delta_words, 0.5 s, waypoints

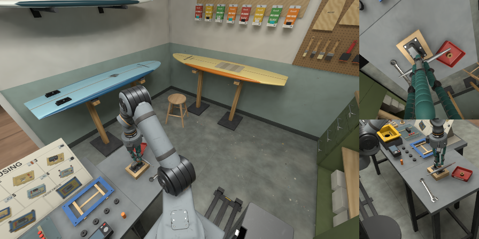R -254 749 560, 0 100 0, -90 0 44, 24. Base. Camera 853, 0 63 78, 100 0 0

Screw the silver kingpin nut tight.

R right 0 cw 1 close 15 B500501500
